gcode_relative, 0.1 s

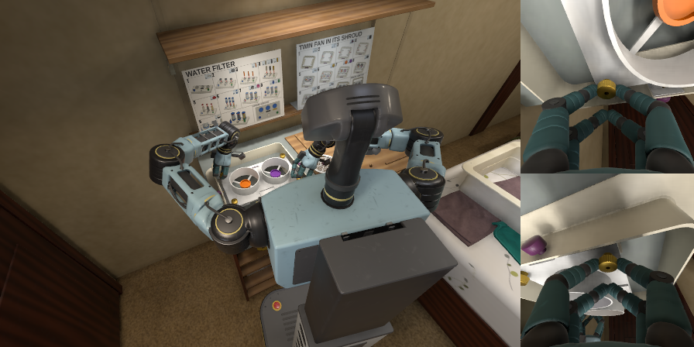R 430 -45 77, 5 48 -88, -99 11 0, 17, tips 18 -16 131, 19 18 130, -19 7 127, -19 -5 126. L 530 275 75, 1 34 -94, -100 4 0, 17, tips 19 16 130, 19 -18 131, -19 -5 127, -19 6 127. Base. Camera -240 205 828, 69 -10 -72, -20 -98 -6

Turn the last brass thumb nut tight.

T1 G91 G1 X1.2 Y0.5 Z-0.1 A-1.2 B0.3 C-5.4 S2.7
T2 G91 G1 X0.0 Y0.0 Z0.0 A0.0 B0.0 C0.0 S2.5
